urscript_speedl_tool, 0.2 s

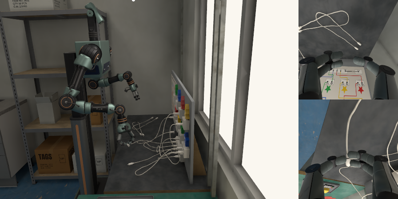R -162 653 1266, 17 97 -19, 83 -3 56, 4, tips 0 -13 130, 12 7 130, -12 11 131. L -113 520 1878, 37 93 0, 1 0 100, 22, tips 0 20 129, 12 -19 131, -12 -19 130. Base. Camera 740, -1 27 96, 100 3 0

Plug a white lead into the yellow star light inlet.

speedl(in_tool([0.076, 0.155, -0.130, -0.54, 0.08, -1.04]), a=5) # right
rq_move(255) # right
set_thumb([0.000, 0.020, -0.020]) # right
set_index([0.000, -0.015, -0.010]) # right
set_middle([0.000, -0.015, -0.015]) # right
speedl(in_tool([0.000, 0.000, 0.000, 0.00, 0.00, 0.00]), a=5) # left
rq_move(211) # left
set_thumb([0.000, 0.000, 0.000]) # left
set_index([0.000, 0.000, 0.000]) # left
set_middle([0.000, 0.000, 0.000]) # left
set_base([0.000, 0.000, 0.00])
